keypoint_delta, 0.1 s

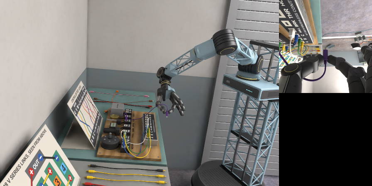R 220 620 1523, 6 61 -79, 100 -8 1, 5, tips 0 -16 174, 30 95 176, 0 13 177, -30 95 176. Base. Camera 1612, 3 32 95, 100 -8 0

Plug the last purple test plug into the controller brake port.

R491500501505500500495501500t500520490i500500500m500468483r500500500 B500500500
